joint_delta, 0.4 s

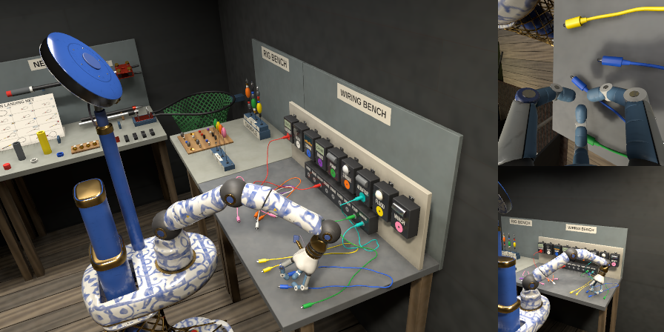R joints 40 53 -4 62 -4 96 -13, 393 -335 857, -46 25 -85, 75 -41 -53, 21, tips 0 -18 133, 16 9 133, -16 10 133. Torso joints 439. Base. Camera -45 -1334 1930, 28 83 -49, 92 -37 -10

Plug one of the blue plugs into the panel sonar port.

R501492499543504465509499t500500500i500500500m500500500 B500500500
